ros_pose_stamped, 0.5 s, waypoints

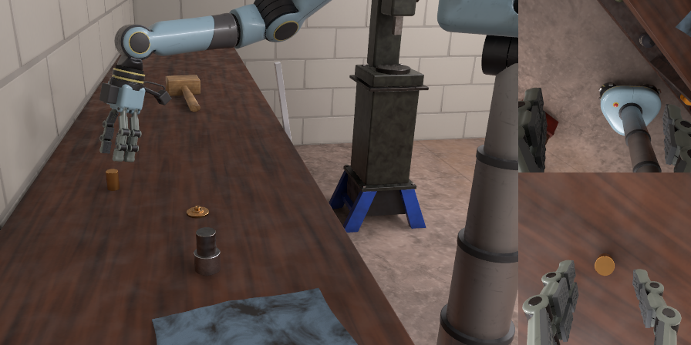R 492 -645 76, 30 -4 -95, -13 -99 1, 57. L 614 241 230, 0 0 -100, 0 -100 0, 104. Camera 1130 215 443, -74 -56 -37, -61 79 0
right_pose: {position: {x: 0.4920, y: -0.6453, z: 0.0762}, orientation: {x: 0.986, y: -0.063, z: 0.152, w: 0.013}}
right_gripper: {position: 0.0571}
left_pose: {position: {x: 0.6143, y: 0.2408, z: 0.2297}, orientation: {x: -1.000, y: 0.000, z: 0.000, w: 0.000}}
left_gripper: {position: 0.1040}

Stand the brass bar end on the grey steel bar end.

right_pose: {position: {x: 0.5016, y: -0.6468, z: 0.0291}, orientation: {x: 0.986, y: -0.064, z: 0.152, w: 0.013}}
left_pose: {position: {x: 0.6142, y: 0.2407, z: 0.2298}, orientation: {x: -1.000, y: 0.000, z: 0.000, w: 0.000}}
